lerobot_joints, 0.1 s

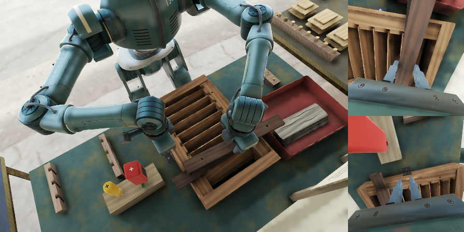R joints 90 43 -82 100 -88 99 -33, 467 -192 148, -1 0 -100, -100 0 1, 19. L joints 96 2 -98 51 -81 88 -46, 571 7 119, 0 1 -100, 100 -9 0, 39. Torso joints 335. Base. Camera 708 -236 743, -46 19 -87, 51 86 -8
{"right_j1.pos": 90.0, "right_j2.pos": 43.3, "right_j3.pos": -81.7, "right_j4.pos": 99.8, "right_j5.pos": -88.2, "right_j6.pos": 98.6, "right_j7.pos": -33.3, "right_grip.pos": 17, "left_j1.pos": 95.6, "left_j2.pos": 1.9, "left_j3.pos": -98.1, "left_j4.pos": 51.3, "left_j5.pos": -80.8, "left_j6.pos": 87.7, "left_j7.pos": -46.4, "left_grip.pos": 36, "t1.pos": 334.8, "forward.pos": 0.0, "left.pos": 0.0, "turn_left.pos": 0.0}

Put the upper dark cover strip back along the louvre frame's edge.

{"right_j1.pos": 90.0, "right_j2.pos": 43.2, "right_j3.pos": -81.7, "right_j4.pos": 99.7, "right_j5.pos": -88.2, "right_j6.pos": 98.6, "right_j7.pos": -33.3, "right_grip.pos": 17, "left_j1.pos": 96.4, "left_j2.pos": 11.6, "left_j3.pos": -97.9, "left_j4.pos": 63.6, "left_j5.pos": -81.6, "left_j6.pos": 87.2, "left_j7.pos": -54.4, "left_grip.pos": 27, "t1.pos": 334.8, "forward.pos": 0.0, "left.pos": -0.1, "turn_left.pos": 0.0}
